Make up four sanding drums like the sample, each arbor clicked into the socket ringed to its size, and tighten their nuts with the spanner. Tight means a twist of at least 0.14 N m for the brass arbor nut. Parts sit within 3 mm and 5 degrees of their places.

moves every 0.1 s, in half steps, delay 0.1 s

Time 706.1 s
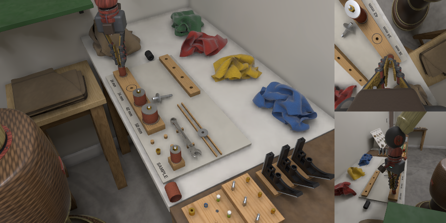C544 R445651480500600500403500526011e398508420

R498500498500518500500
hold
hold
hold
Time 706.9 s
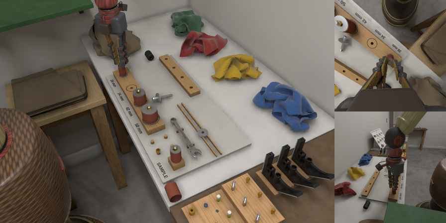C544 R445652480500600500407500536020e398508421

R500494498500388500500
R498494498500388500500
R498494496500388498500
R498496496500388498500
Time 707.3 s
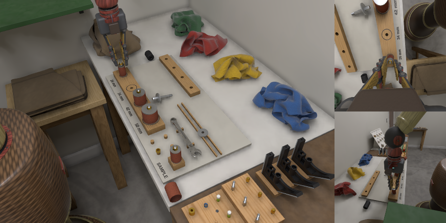C544 R445651480500600500410500457020e398508420

R500496496500388500500
R500496498500388500500
R500496498500388500500
R498496498500388500500
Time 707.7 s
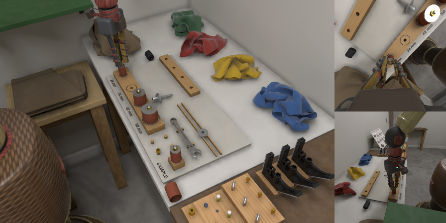C544 R445651480500600500470500405020e398508420

R498496496500388500500
R500496496500388500500
R500496496500386498500
R500496498500386498500
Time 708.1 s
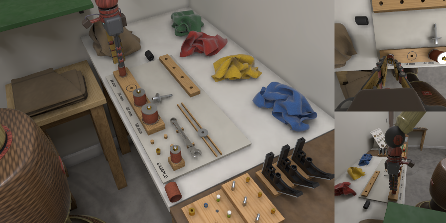C544 R445651480499600500559501419020e398508420

R498498498500388500500
R498498498500388500500
R500496498500388498500
R500496498500388498500
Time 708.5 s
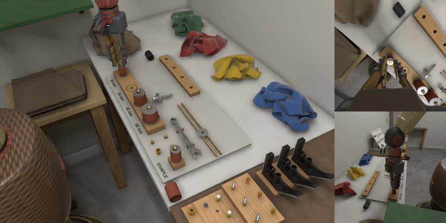C544 R445651480499600500598501479020e398508420

R498496496500388500500
R498496496500388500500
R500496498500388498500
R500496498500388498500
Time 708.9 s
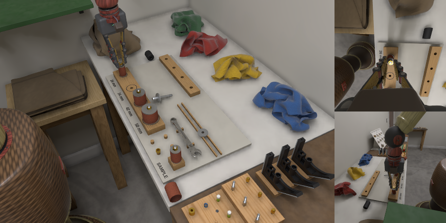C544 R445651480499600500582501557020e398508420

R498496498500388500500
R498496498500390500500
R500498498500404498500
R500498498500424498489
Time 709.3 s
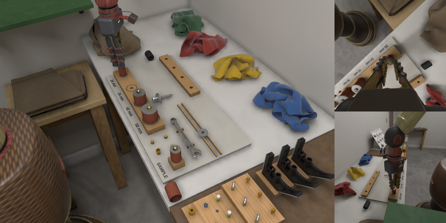C544 R445651480499600500515500599020e398508420

R498496496500456500500
R498496496500484500500
hold
hold
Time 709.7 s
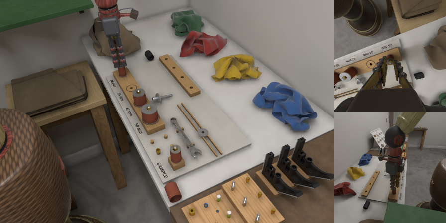C544 R445651480500600500488500599018e398508420

hold
hold
hold
R500496496500546500500
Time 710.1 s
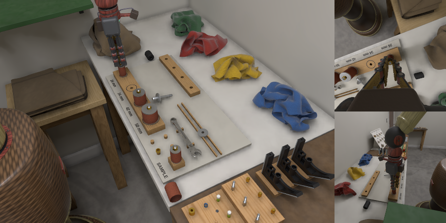C544 R445651480500600500488500599013e398508420

R500496496500592502500
R500496496500610502500
R498496496500612500500
R498496496500614500500
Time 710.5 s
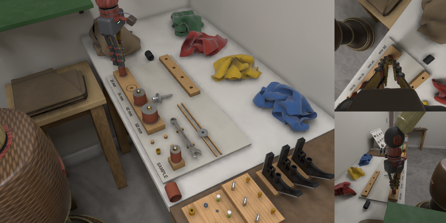C544 R445651480499600500557501582013e398508420

R498496496500614500500
R498496496500614500500
R498496496500614500500
R498496496500614502500
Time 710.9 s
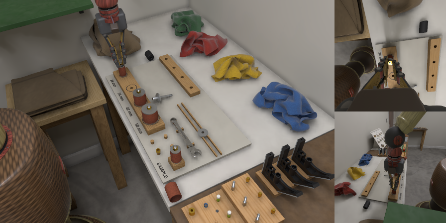C544 R445651480500600500599500513013e398508420

R498496496500612502500
R498496496500612500500
R498496496500614500500
R498496496502614502500
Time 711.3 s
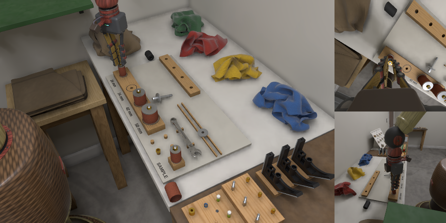C544 R445651480500600500583500444013e398508420

R498496496502614502500
R496496496500614500500
R496496496500614500500
R496496496502612502500
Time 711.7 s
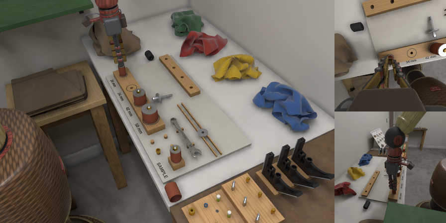C544 R445651480500600500515500401013e398508420

R498496496502612502500
R498496498500614502500
R498496498500614502500
R498496498500614500500
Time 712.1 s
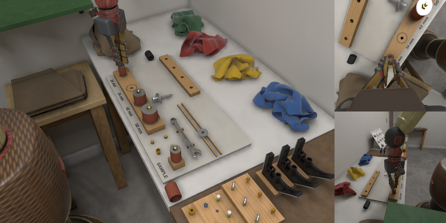C544 R445651480500600500430500429013e398508420

R498496498502614500500
R498496498502612500500
R498496498502608500500
R498496498500596500500
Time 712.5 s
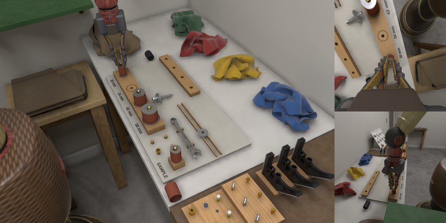C544 R445651480500600500400500503013e398508420

R498496498500578502510
R498496498500544502508
R498496498500516500500
hold
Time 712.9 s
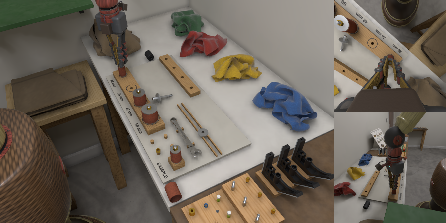C544 R445651480499600499408500539013e398508420

hold
hold
hold
Re508496508
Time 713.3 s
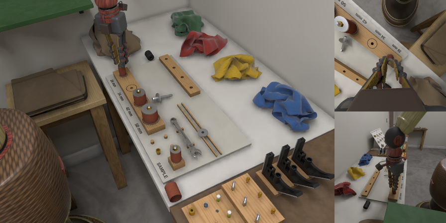C544 R445651480500600499408500539021e398508421

hold
hold
hold
R498498496500454500500
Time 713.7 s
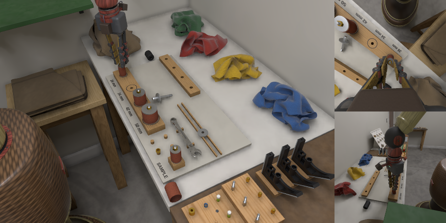C544 R445651480500600500408500539021e398507421

R500498496500408500500
R500496496500388500500
R498496498500388500500
R498496498500388500500
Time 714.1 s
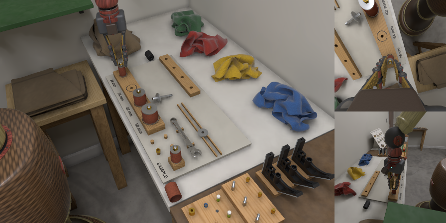C544 R445651480500600500403500477021e399508421

R498498498500388500500
R500496496500388500500
R500496496500388500500
R500496496502388500500
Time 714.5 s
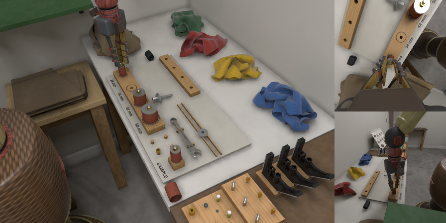C544 R445651480500600500451500413021e398508421

R498498498500388500500
R498496498500388498500
R498496498500386498500
R500496496500386500500
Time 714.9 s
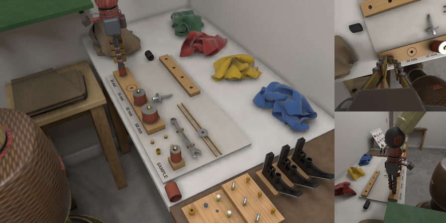C544 R445651480500600500541500409021e398507420

R500498496500388500500
R500498498500388500500
R498496498500388498500
R498496498500388498500
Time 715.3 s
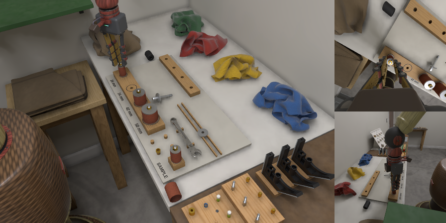C544 R445651480499600500591501459021e399508421

R498496496500388500500
R500496496500388500500
R500496498500388498500
R500498498500388498500
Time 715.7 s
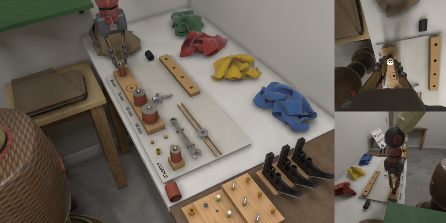C544 R445651480499600500587500549021e398508420

R498498498500388500500
R498496498500388500500
R500496498500390498500
R500496496500404498500
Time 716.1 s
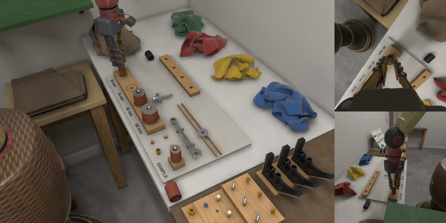C544 R445651480499600500534500594021e399508421

R498496496500424500489
R498496498500456500500
R498496498500484500500
hold
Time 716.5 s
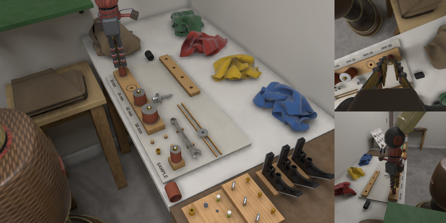C544 R445651480500600500488500599021e398508421

hold
hold
hold
hold
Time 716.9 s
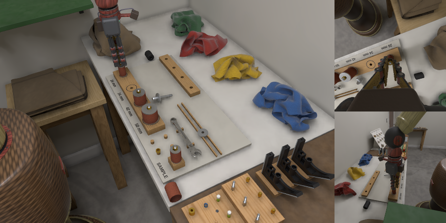C544 R445651480500600500488500599013e398508421

R500498496500546500500
R500498496500592500500
R500498496500610500500
R500498496500612500500
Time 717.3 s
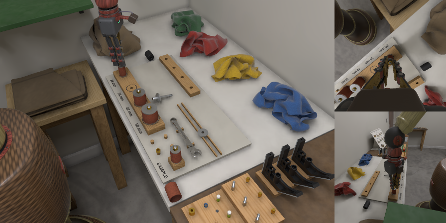C544 R445651480499600500539501592013e398508421

R500498496500612500500
R500498496500612500500
R498498496500614500500
R498498496500614500500
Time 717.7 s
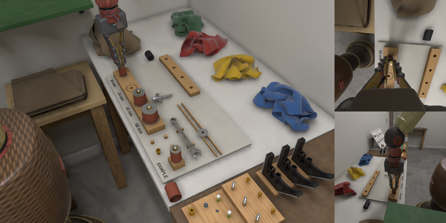C544 R445651480499600500590501543013e399508421

R498498494502612500500
R498498494502612502500
R498498496500612502500
R498498496498612502500
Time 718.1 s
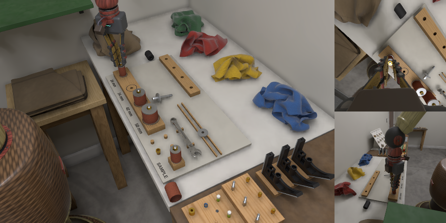C544 R445651480500600500588501453013e398508420

R496498496500612500500
R496498496502614500500
R496498496502612502500
R496498496500612502500
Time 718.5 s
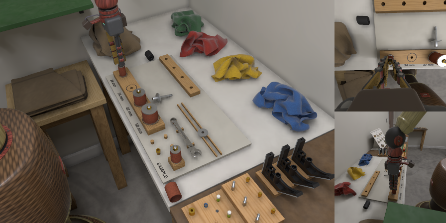C544 R445651480500600500534500406013e398508420

R496498496500612502500
R496498496500612502500
R496498498502612502500
R496498498502614502500
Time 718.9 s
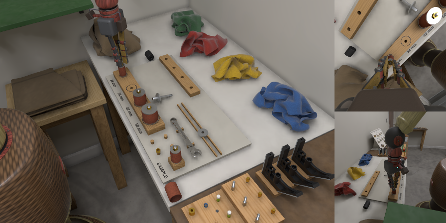C544 R445651480500600500455500411013e398508420

R496498498502614500500
R498498498500612500500
R498498498500612502500
R498498498502610502500
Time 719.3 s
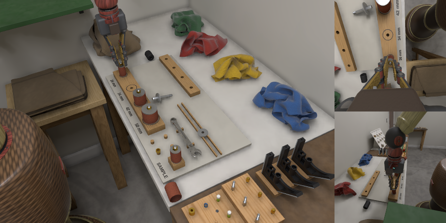C544 R445652480500600500404500473013e398508421

R498498498502596500500
R498498498500576500510
R498498498500544500507
R498498498500516500500
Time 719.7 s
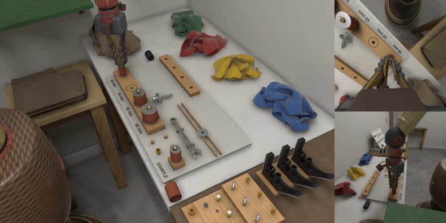C544 R445652480500600500408500538013e398508421

hold
R500496498
hold
hold
hold
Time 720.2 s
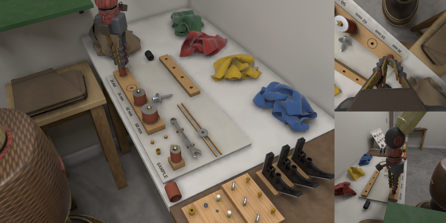C544 R445652480500600500408500539020e398508421

R498496498500454500500
R498496498500408500500
R500496498500390500500
R500496496500388500500
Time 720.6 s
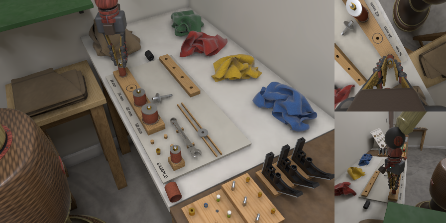C544 R445652480500600500401500487020e398508421

R500496496500388500500
R498498498500388500500
R498498498500388500500
R498496498500388500500
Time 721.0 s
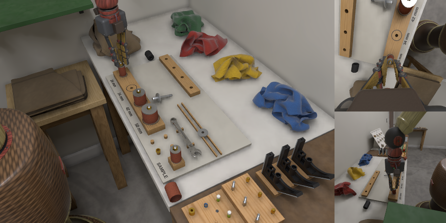C544 R445652480500600500442500418020e398508421

R500496496500388500500
R500496496500388500500
R500496498500388500500
R498496498500388500500
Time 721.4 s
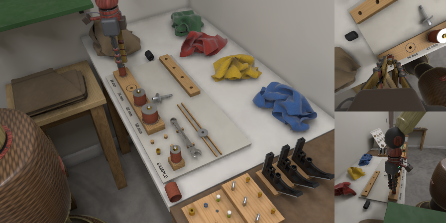C544 R445652480499600500511500401020e399508421

R498498498500386498500
R498498496502386498500
R500496496500388500500
R500496498500388500500
